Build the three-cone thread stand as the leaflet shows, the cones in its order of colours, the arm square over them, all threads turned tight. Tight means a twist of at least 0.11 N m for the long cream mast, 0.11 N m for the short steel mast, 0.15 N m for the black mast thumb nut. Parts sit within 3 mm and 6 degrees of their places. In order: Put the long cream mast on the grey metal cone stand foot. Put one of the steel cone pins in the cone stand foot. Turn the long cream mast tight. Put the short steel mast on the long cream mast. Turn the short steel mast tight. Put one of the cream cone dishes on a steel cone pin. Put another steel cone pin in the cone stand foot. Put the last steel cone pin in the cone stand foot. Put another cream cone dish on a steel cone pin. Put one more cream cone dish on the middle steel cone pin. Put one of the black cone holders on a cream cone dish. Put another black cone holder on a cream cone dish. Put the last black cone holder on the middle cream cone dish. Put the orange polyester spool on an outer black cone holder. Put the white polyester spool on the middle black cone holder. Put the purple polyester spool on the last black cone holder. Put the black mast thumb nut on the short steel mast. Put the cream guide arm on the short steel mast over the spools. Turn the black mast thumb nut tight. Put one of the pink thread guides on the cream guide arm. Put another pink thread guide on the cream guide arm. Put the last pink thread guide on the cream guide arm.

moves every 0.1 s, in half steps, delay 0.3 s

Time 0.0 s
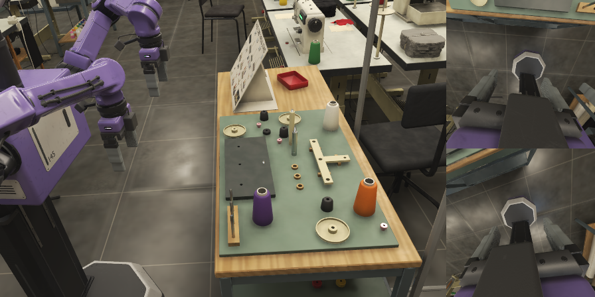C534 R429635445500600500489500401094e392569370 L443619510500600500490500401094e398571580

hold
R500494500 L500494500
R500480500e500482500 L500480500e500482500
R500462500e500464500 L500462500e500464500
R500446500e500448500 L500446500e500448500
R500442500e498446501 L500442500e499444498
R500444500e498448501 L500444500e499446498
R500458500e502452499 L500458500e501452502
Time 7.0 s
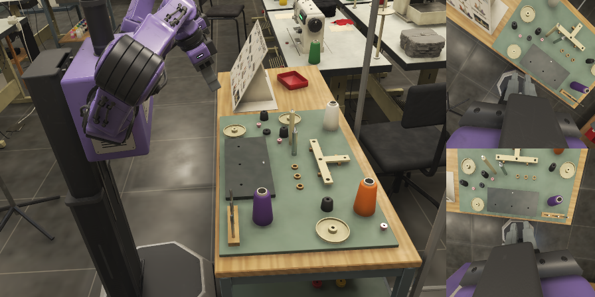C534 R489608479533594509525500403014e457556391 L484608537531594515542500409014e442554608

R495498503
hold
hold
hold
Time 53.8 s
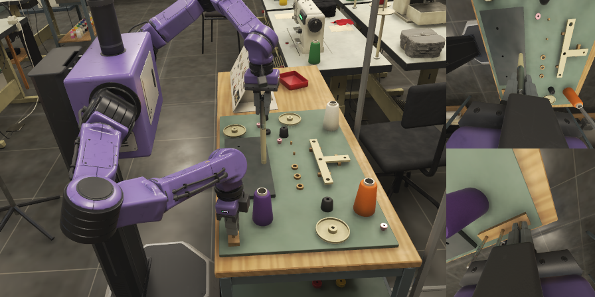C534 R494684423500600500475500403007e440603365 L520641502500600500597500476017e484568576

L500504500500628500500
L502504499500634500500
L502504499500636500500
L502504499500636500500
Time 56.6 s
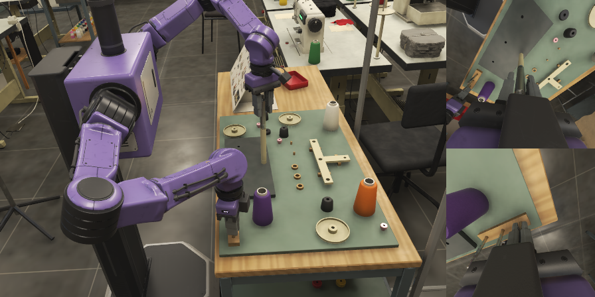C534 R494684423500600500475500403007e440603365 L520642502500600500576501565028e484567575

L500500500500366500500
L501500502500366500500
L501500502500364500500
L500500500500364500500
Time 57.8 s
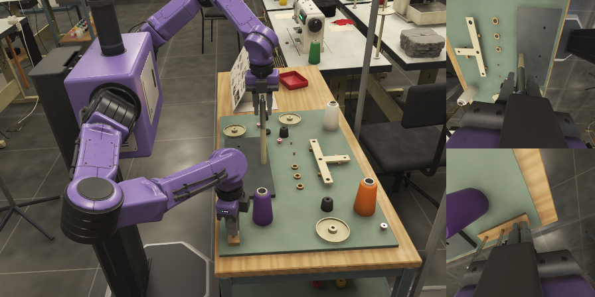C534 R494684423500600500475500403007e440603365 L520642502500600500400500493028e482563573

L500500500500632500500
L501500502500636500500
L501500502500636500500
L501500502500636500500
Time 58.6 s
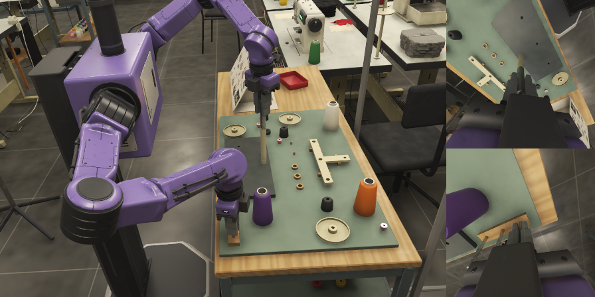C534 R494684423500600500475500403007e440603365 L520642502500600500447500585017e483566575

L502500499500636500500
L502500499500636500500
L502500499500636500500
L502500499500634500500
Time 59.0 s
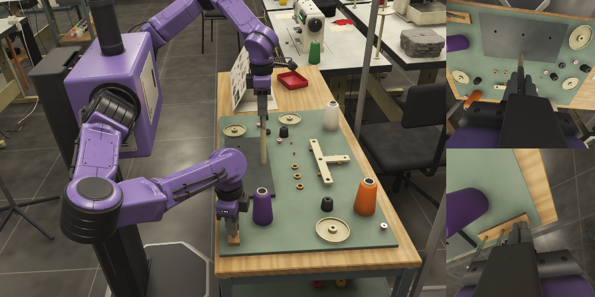C534 R494684423500600500475500403007e440603365 L520642502500600500527500596017e483567575

L502500499500634500500
L502500499500636500500
L502500499500636500500
L501500497500636500500
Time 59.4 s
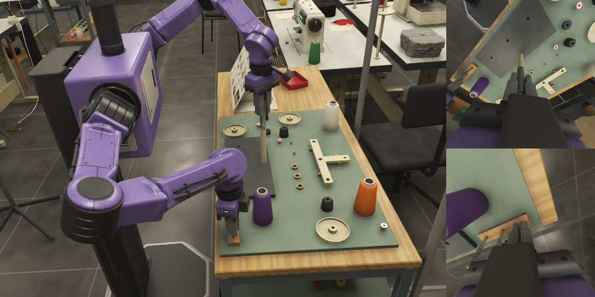C534 R494684423500600500475500403007e440603365 L520642503500600500594500535017e484568576

L501500497500636500500
L501500497500636500500
L501500497500636500500
L501500497500634500500
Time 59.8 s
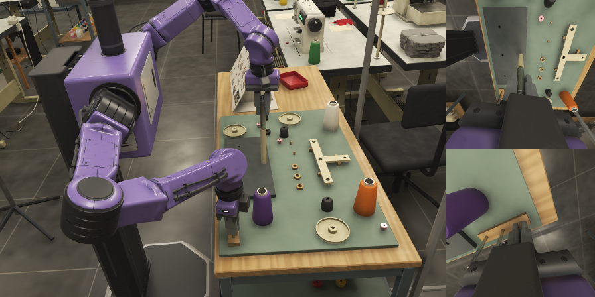C534 R494684423500600500475500403007e440603365 L520642503500600500593500464017e484568576

L499500498500634500500
L499500498500634500500
L499500498500628500500
L500500500500590500500
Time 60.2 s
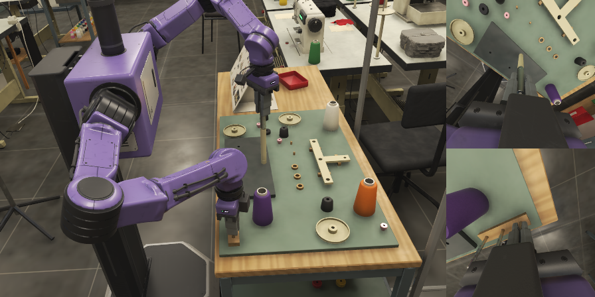C534 R494684423500600500475500403007e440603365 L520642502500600500536501407017e485569576

L500500500500546500500
hold
hold
hold
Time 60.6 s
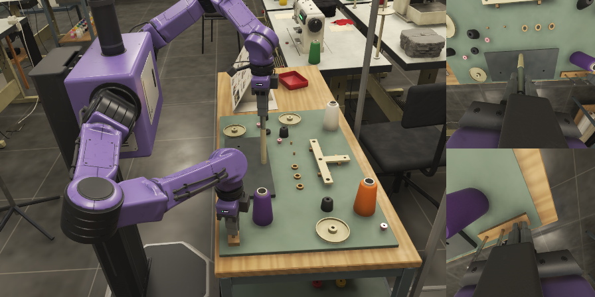C534 R494684423500600500475500403007e440603365 L520642502500600500468500405017e485570576

L500500500500454500511e496492498
L500500500500406500500
L500500500500372500500
L499500498500366500500
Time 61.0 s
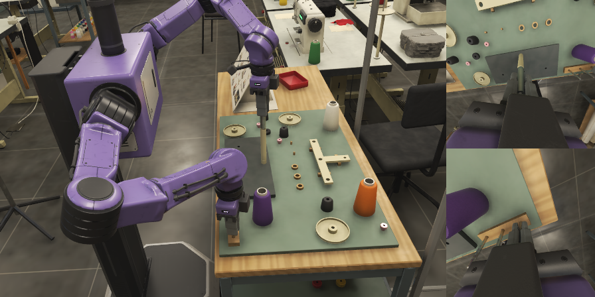C534 R494684423500600500475500403007e440603365 L520642502500600500467500406017e485569576

L500500500500366500500
L500500500500364500500
L500498500500364500500
L500498500499364498500
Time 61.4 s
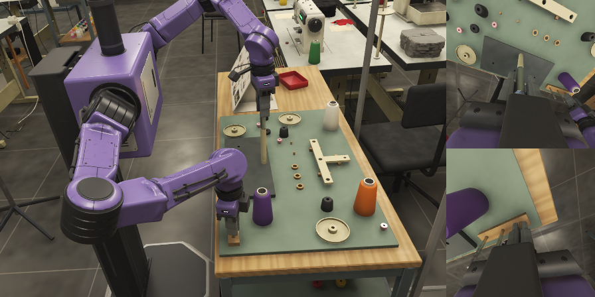C534 R494684423500600500475500403007e440603365 L520642502500600500539500408028e484569576

L500500500499366498500
L498500501500366500500e496492501
L500500500500364500500
L500500500500364500500
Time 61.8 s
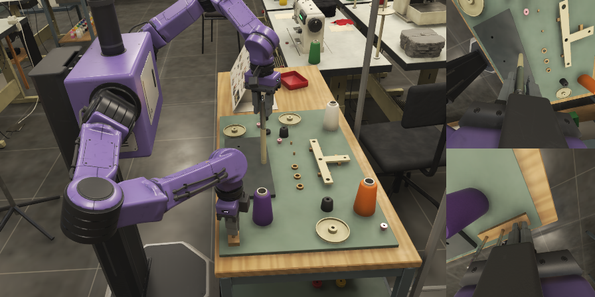C534 R494684423500600500475500403007e440603365 L520642502500600500597500478028e484568576

L500500500500364500500
L500500500500366500500
L500500500500366500500
L500500500500364500500
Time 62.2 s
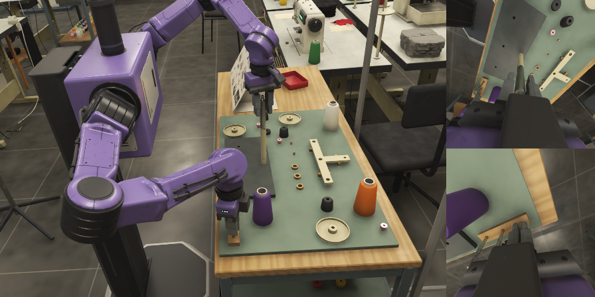C534 R494684423500600500475500403007e440603365 L520642502500600500587500548028e484567575

L500500500500364500500
L500500500500364500500e495490496
L500500500500366500500
L498500501500366500500
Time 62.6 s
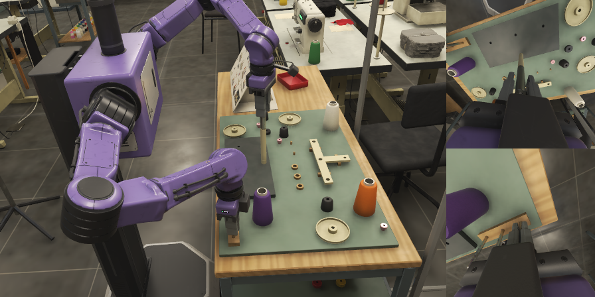C534 R494684423500600500475500403007e440603365 L520642502500600500523500597028e484567575

L498498501500364500500
L500498500500364500500
L500500500500364500500
L500500500500366500500
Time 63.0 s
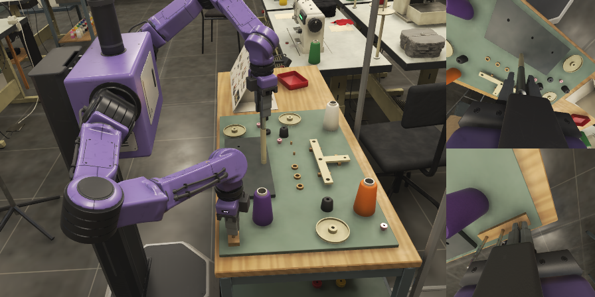C534 R494684423500600500475500403007e440603365 L520642502500600500435500576028e483565574

L500500500500366500500
L500500500500380500472
L500500500500456500500
L500500500500546500500e499498498
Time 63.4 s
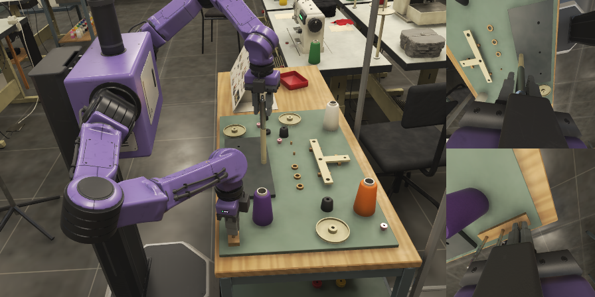C534 R494684423500600500475500403007e440603365 L520642502500600500401500514028e482564574

L500500500500610500500
L500500500500632500500
L500500500500636500500
L500500500500636500500
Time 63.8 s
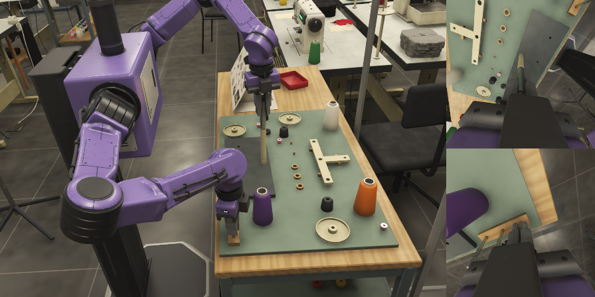C534 R494684423500600500475500403007e440603365 L520642502500600500400500497017e482564574

L501500502500636500500
L503500501500634500500
L503500501500634500500
L502500499500636500500
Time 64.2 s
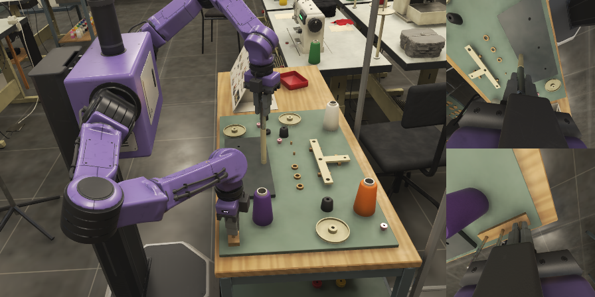C534 R494684423500600500475500403007e440603365 L520642502500600500431500572017e483566575

L502500499499636498500
L502500499499636498500
L502500499499634498500
L502500499499636498500
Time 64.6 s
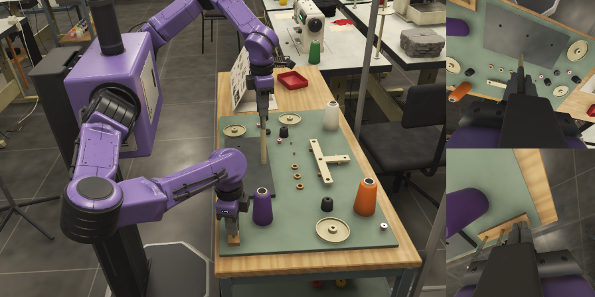C534 R494684423500600500475500403007e440603365 L520642502499600500517500599017e484567575

L502500499499636498500
L502500499500636500500
L502500499500636500500e499498498
L502500499500636500500
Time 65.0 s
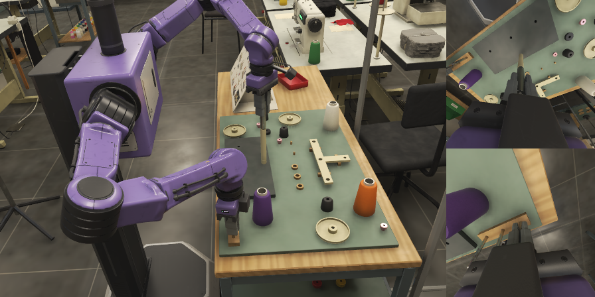C534 R494684423500600500475500403007e440603365 L520642502500600500578500562017e484568576

L502500499499636498500
L501500497500634500500
L501500497500634500500
L501500497500636500500
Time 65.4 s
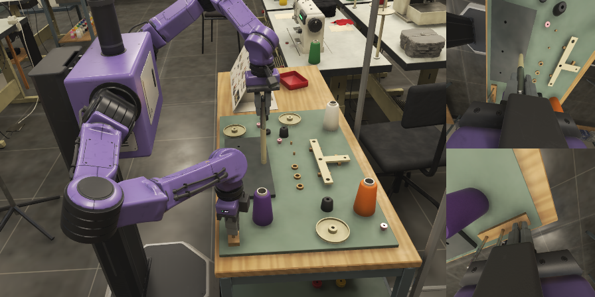C534 R494684423500600500475500403007e440603365 L520642502500600501596500473017e484568576

L501500497498636501500
L499500498500636500500
L499500498500634500500
L500500500500628500500
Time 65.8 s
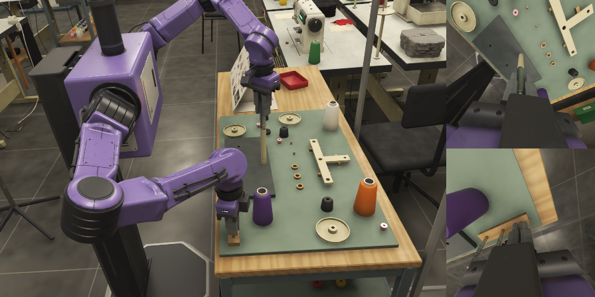C534 R494684423500600500475500403007e440603365 L520642502500600501545501411017e484569576

L500500500500590500500
hold
L500500500500512500500
hold
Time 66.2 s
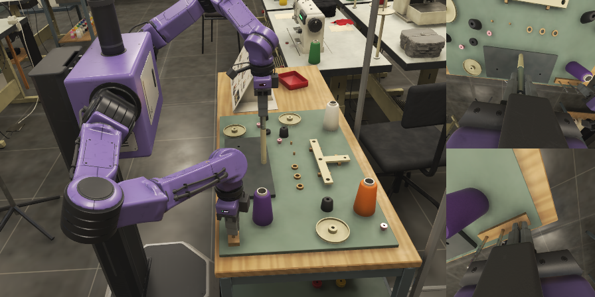C534 R494684423500600500475500403007e440603365 L520642502500600500471500404017e485569576

hold
L500500500500454500511
L500500500500408500500
L500500500500372500500e498492497
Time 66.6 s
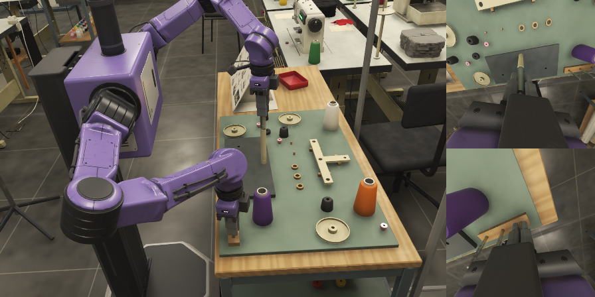C534 R494684423500600500475500403007e440603365 L520642502500600500466500406017e485569576

L500500500500366500500
L500500500500364500500
L500500500500364500500
L500500500500364500500
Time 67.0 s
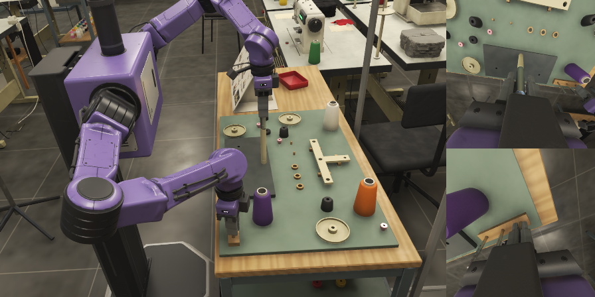C534 R494684423500600500475500403007e440603365 L520642502500600500520500402028e484569576

L500500500499366498500
L500500500499366498500
L500500500500366500500
L500500500500364500500
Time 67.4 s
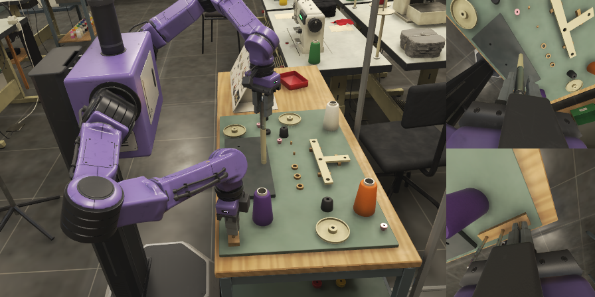C534 R494684423500600500475500403007e440603365 L520642502500600500586501449028e484568576

L500500500500364500500e495492496
L500500500500364500500
L498498501500364500500
L498498501500364500500
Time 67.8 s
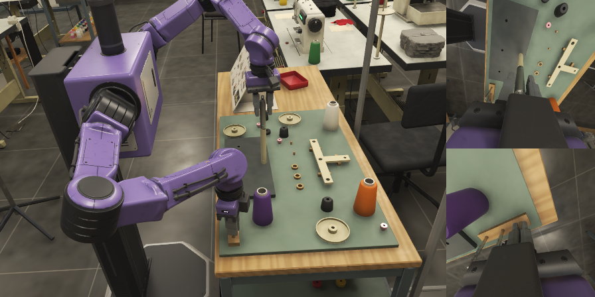C534 R494684423500600500475500403007e440603365 L520642502500600500596500529028e484568575

L500500500500366500500
L500500500500366500500
L500500500500366500500
L500500500500364500500
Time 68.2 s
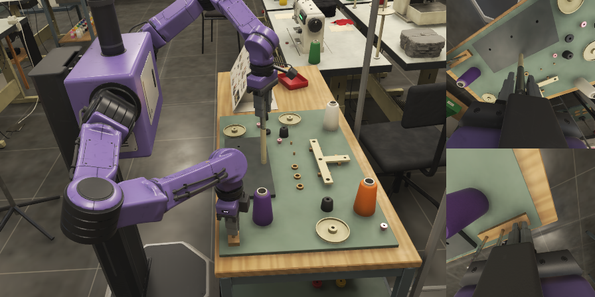C534 R494684423500600500475500403007e440603365 L520642502500600500542500591028e484567575

L500500500500364500500e495490493
L500500500500364500500
L500498500500364500500
L497500499500364500500
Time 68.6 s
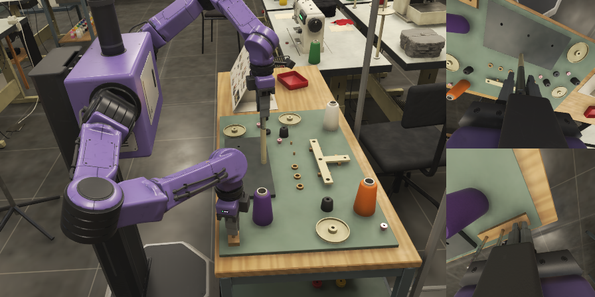C534 R494684423500600500475500403007e440603365 L520642502500600500462500592028e483566575

L500500500500366500500
L500500500500366500500
L500500500500380500472
L498500501500456500500
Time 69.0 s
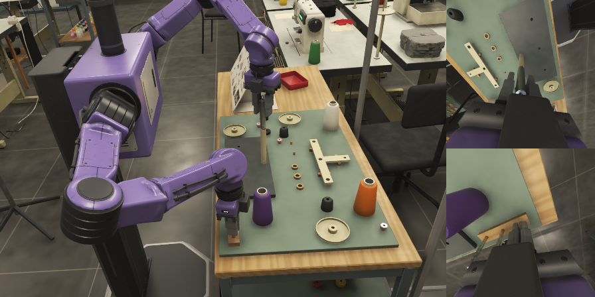C534 R494684423500600500475500403007e440603365 L520642502500600500406500533028e482565574

L498500501500546500500
L501500502500612500500
L500500500501632502500
L500500500500634500500
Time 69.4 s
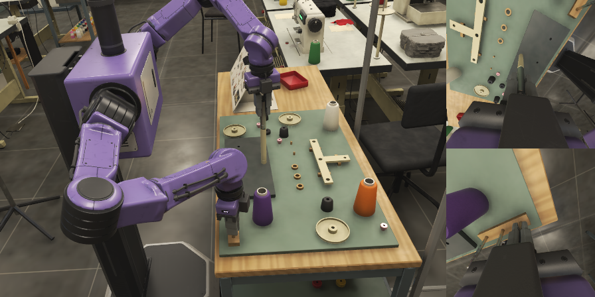C534 R494684423500600500475500403007e439603365 L520642502501600500402501480017e482564574

L501500502500634500500
L501500502500636500500e501502502
L503500501500636500500
L503500501502636499500
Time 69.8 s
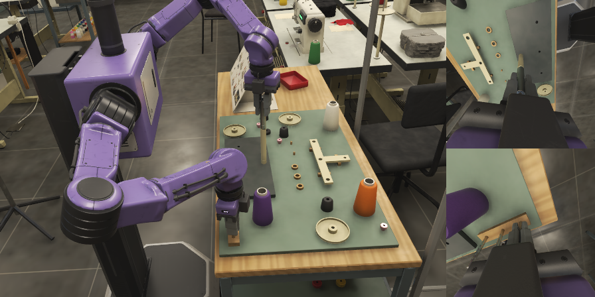C534 R494684423500600500475500403007e440603365 L520642502500600500417500556017e483566575

L503500501499636498500
L503500501499636498500
L502500499499636498500
L502500499499634498500
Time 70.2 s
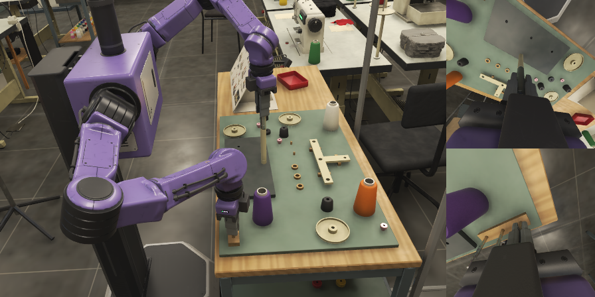C534 R494684423500600500475500403007e440603365 L520642502500600500486500599017e483567575

L502500499499634498500
L502500499499636498500
L502500499499636498500
L502500499500636500500
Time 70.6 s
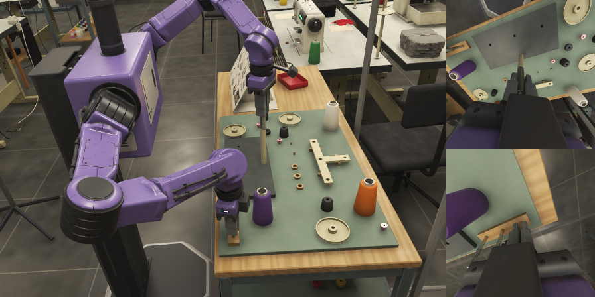C534 R494684423500600500475500403007e440603365 L520642502499600500564500577017e484568576

L502500499500636500500
L501500497500636500500
L501500497499636498500
L501500497498634501500
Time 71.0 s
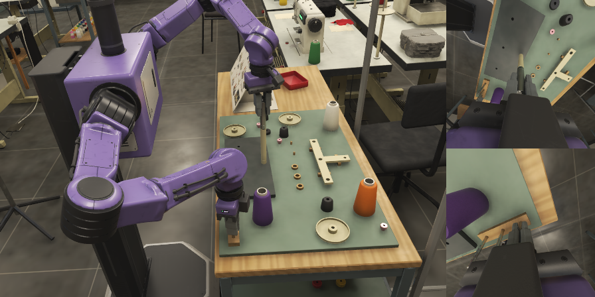C534 R494684423500600500475500403007e440603365 L520642503500600501600500505017e484569576

L501500497498634501500e500498500
L501500497500636500500
L499500498500636500500
L499500498500636500500
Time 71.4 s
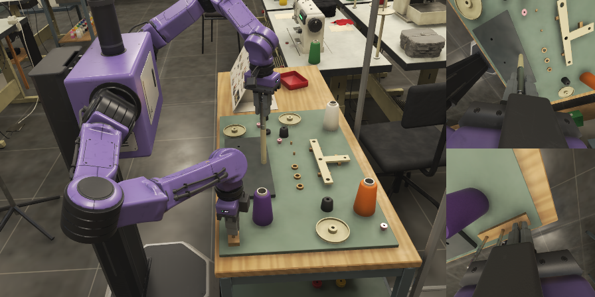C534 R494684423500600500475500403007e440603365 L520642502500600501571500429017e485569576

L499500498498628501500
L500500500500590500500
hold
L500500500500512500500
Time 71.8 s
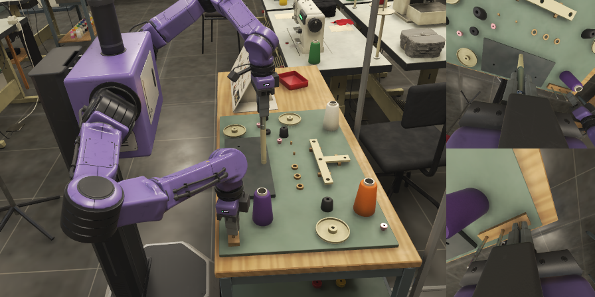C534 R494684423500600500475500403007e440603365 L520642502500600500495500400017e485569576

hold
hold
L500500500500454500511
L500500500500406500500
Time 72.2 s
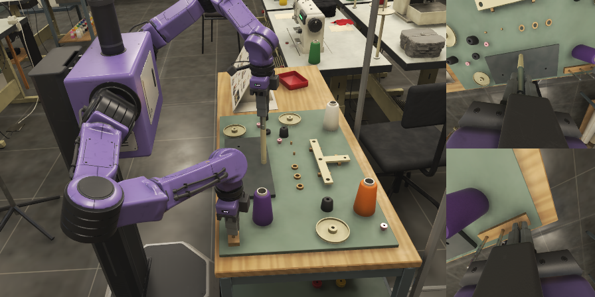C534 R494684423500600500475500403007e440603365 L520642502500600500466500406017e485569576

L500500500500372500500
L500500500500366500500
L500500500500366500500
L498500501500364500500e496494498
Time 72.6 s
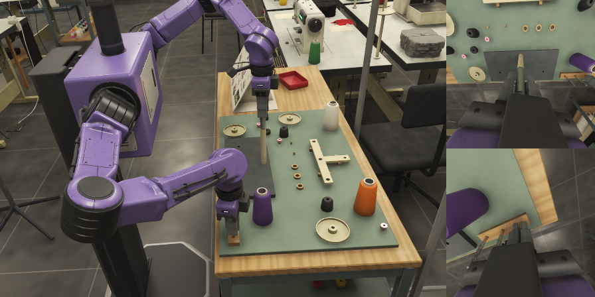C534 R494684423500600500475500403007e440603365 L520642502500600500499500400028e485569576

L498500501500364500500
L499498498500364500500
L500500500499366498500
L500500500499366498500
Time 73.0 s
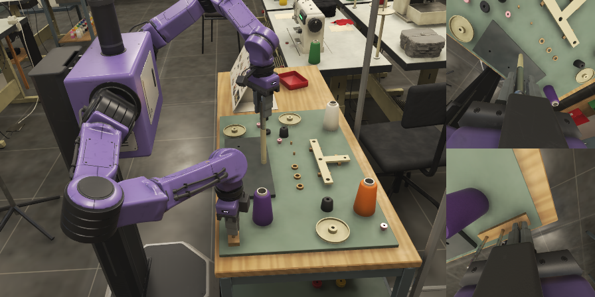C534 R494684423500600500475500403007e440603365 L520642502500600501580501440028e484569576

L501500502500364500500
L500500500500364500500
L500500500500364500500
L500500500500366500500e496490498
